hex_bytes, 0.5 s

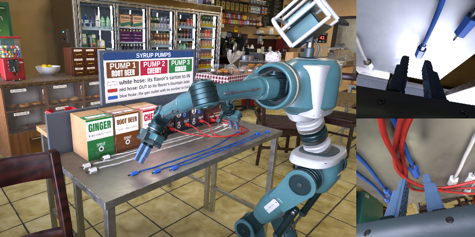R 330 471 1523, 37 82 44, -76 0 65, 24. L -148 469 1046, -43 82 -36, 66 2 -75, 22. Base. Camera 1326, 0 27 96, 100 -2 0

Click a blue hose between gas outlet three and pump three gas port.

7E38109BC7E27FF7CFC7180E8749D780B800815CBC800800800
